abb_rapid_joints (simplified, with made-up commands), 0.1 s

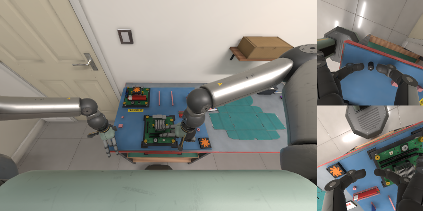R joints 98 30 -111 140 -72 -9 125, 315 -116 128, 0 3 -100, 32 95 3, 16, tips 0 -18 129, 23 102 129, 0 16 130, -23 103 129. L joints 89 59 -124 124 -61 -17 -14, 352 288 17, -4 0 -100, 96 27 -4, 25, tips 0 23 129, 23 -103 129, 0 -20 130, -23 -103 129. Torso joints 773. Base. Head 0 54. Camera 127 1 690, 58 0 -81, 0 -100 0
T_ROB_R: MoveAbsJ [97.9,30.5,-110.8,140.0,-72.1,-8.9,125.5], v10, fine, tool0;
T_ROB_R: g_MoveTo 16.4;
T_ROB_R: Set_thumb [0.0,-18.1,129.0];
T_ROB_R: Set_index [23.0,102.3,129.1];
T_ROB_R: Set_middle [0.0,16.0,130.4];
T_ROB_R: Set_ring [-23.0,102.9,128.8];
T_ROB_L: MoveAbsJ [88.9,58.6,-124.0,123.7,-60.9,-17.3,-14.2], v10, fine, tool0;
T_ROB_L: g_MoveTo 25.5;
T_ROB_L: Set_thumb [0.0,22.7,129.0];
T_ROB_L: Set_index [23.0,-102.8,129.0];
T_ROB_L: Set_middle [0.0,-20.5,130.4];
T_ROB_L: Set_ring [-23.0,-102.5,129.1];
Set_torso [773.1];
Set_base [0.0,0.0,0.0];
Set_head [0.0,54.1];

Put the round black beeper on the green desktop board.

T_ROB_R: g_MoveTo 22.7;
T_ROB_R: Set_thumb [0.0,-21.1,129.0];
T_ROB_R: Set_index [23.0,102.4,129.0];
T_ROB_R: Set_middle [0.0,20.0,130.4];
T_ROB_L: MoveAbsJ [89.0,58.7,-124.0,123.7,-60.9,-17.3,-14.2], v10, fine, tool0;
T_ROB_L: g_MoveTo 18.7;
T_ROB_L: Set_thumb [0.0,18.2,129.0];
T_ROB_L: Set_index [23.0,-102.1,129.1];
T_ROB_L: Set_middle [0.0,-16.5,130.3];
T_ROB_L: Set_ring [-23.0,-102.4,129.2];
Set_base [0.0,-0.1,0.0];
